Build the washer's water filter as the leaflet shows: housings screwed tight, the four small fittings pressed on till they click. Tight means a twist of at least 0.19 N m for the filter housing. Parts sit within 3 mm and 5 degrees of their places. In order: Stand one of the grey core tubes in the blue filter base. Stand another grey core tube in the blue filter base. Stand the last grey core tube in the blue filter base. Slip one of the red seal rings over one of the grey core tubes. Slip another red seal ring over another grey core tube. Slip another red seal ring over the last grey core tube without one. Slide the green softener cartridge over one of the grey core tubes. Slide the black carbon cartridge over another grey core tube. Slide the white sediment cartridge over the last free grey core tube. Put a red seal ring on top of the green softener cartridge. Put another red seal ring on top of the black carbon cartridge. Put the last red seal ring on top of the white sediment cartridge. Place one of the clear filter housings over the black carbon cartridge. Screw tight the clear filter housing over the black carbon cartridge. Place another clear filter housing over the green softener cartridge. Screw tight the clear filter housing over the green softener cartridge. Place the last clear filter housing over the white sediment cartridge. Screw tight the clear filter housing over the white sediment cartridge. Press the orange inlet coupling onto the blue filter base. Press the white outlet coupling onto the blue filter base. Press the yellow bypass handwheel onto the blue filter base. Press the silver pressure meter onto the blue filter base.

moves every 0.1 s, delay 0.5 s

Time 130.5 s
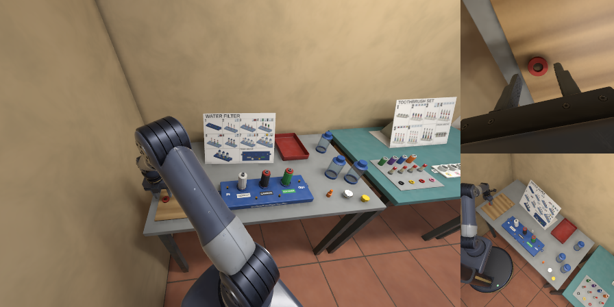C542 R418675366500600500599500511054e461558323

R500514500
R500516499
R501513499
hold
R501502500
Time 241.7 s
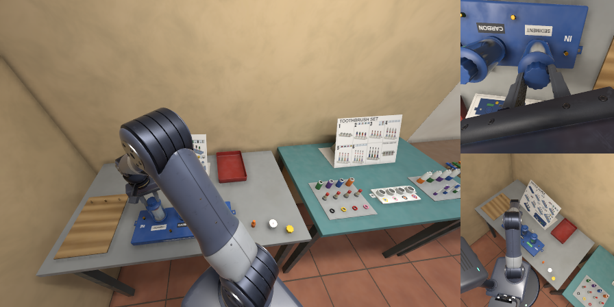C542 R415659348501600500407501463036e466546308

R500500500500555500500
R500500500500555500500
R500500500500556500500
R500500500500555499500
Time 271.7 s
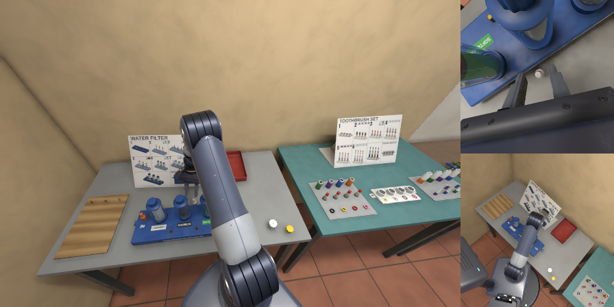C542 R451679369493591460401500517036e479563340

hold
hold
hold
hold
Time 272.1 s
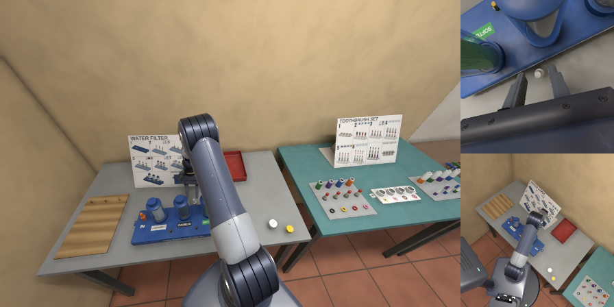C542 R451682369498591459400500506036e477566341

R500500499
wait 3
R502508500
R503517500
R502524500
R501526500
R501524500
R501518500
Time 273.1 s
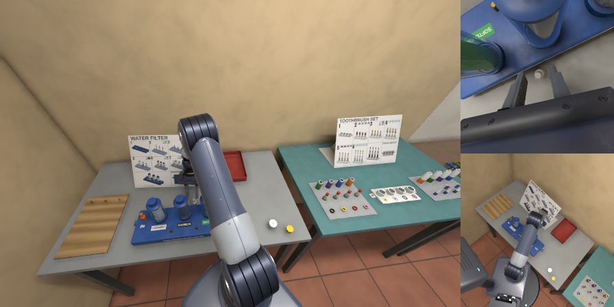C542 R451683369498591459400500506036e477566342

R501509499
hold
hold
R500499499500500500464
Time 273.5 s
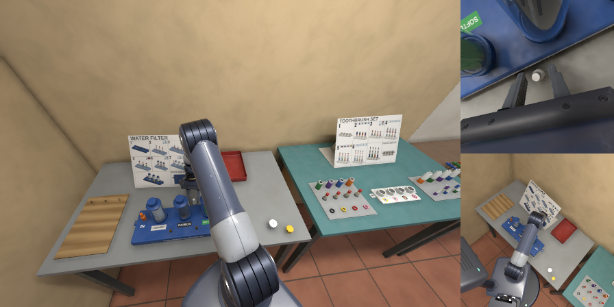C542 R451694369498591459400500506036e475572345

hold
hold
hold
hold
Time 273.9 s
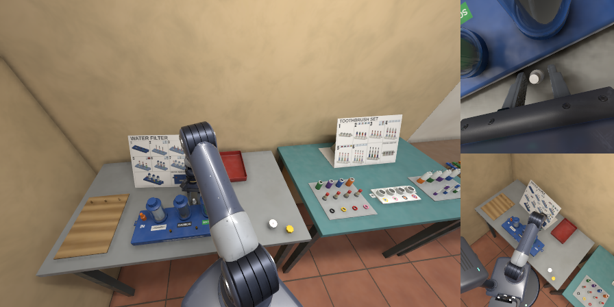C542 R452697369498591459400500506036e474576347

hold
hold
hold
R501488500
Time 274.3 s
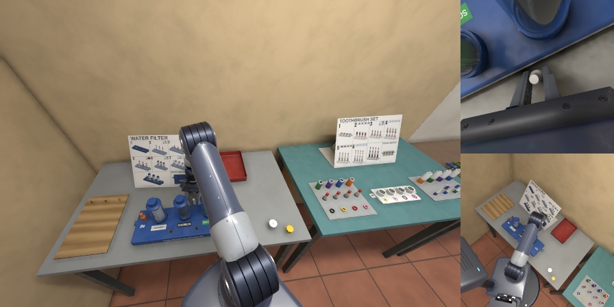C542 R451697369498591459400500506019e474576347

R502476501501502500500
R509466505501508500500
R517461510500514500500
R528463515499518501500
R538471516499519500500
R545481514500518500500
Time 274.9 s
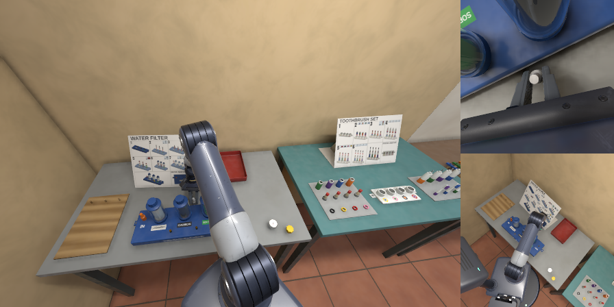C542 R452694369498591459400500506019e475574346

R548488511500518500500
R550495505500518500500
R549501497500518499500
R540506483500517499500
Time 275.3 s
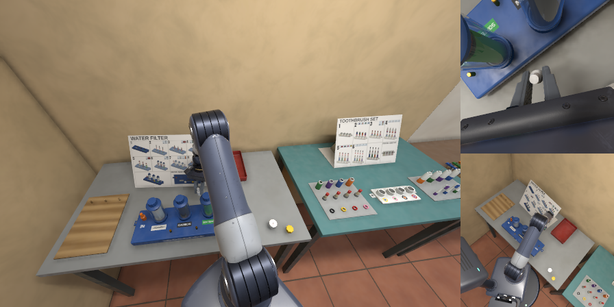C542 R461678375488591461404499528019e484564343

R528509471500516500500
R513511461500516500500
R501511458500516499500
R495508466500512499500
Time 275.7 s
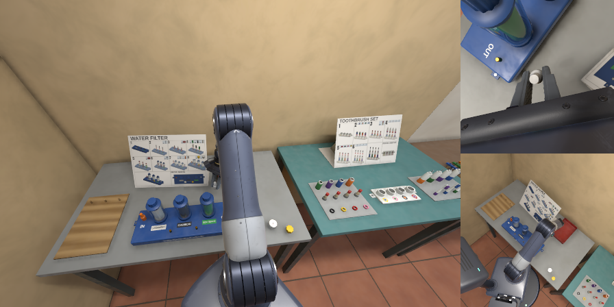C542 R482674378478591466416499554019e499558342

R495504476500508500500
R497501488500504500500
hold
hold
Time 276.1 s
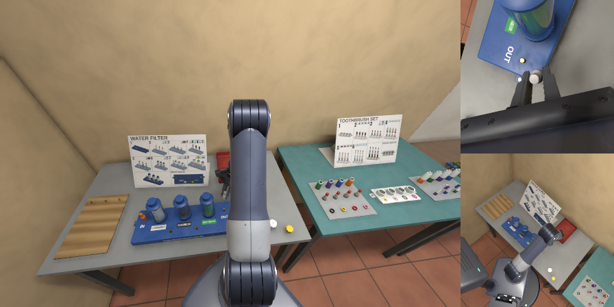C542 R491679365470591473432500573019e509553338

hold
hold
R500500499
R500501499
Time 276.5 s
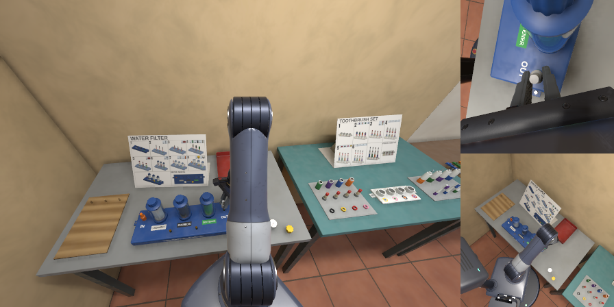C542 R490681356467592476440500580019e509550335

R500503499
R501505500
R501506500
R501505499
R501505499
R500505499499501500500
